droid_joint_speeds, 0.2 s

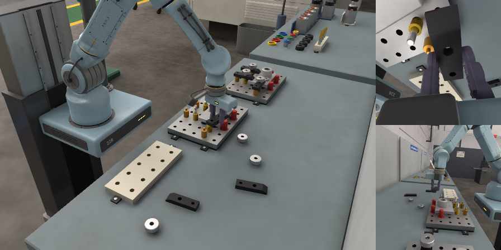R joints -3 31 18 115 -27 42 -54, 498 132 111, 1 0 -100, 97 -25 1, 27. Torso joints 503. Base. Camera 871 -672 667, -42 72 -56, 86 51 0

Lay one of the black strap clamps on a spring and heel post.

[0.08, -0.18, 0.25, 0.39, -0.08, -0.19, -0.45, 1.00, -0.001, 0.000, 0.000, 0.00]
